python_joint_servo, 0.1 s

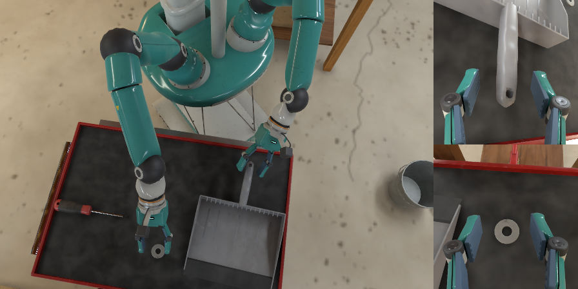R joints 27 13 96 -61 22 -129, 546 -561 65, 58 -46 -67, -62 -79 0, 55. L joints -35 43 87 36 24 150, 526 -223 56, 26 -74 -62, -62 -62 48, 58. Torso joints 480. Camera 668 -444 1001, -26 19 -95, 59 81 0
right.servo_j([0.473, 0.228, 1.671, -1.058, 0.377, -2.248])
right.gripper.move(0.055)
left.servo_j([-0.619, 0.749, 1.512, 0.631, 0.422, 2.614])
left.gripper.move(0.058)
torso.move(0.480)

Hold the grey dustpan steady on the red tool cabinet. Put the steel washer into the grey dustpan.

right.servo_j([0.481, 0.244, 1.681, -1.113, 0.358, -2.192])
left.servo_j([-0.624, 0.766, 1.503, 0.643, 0.411, 2.604])
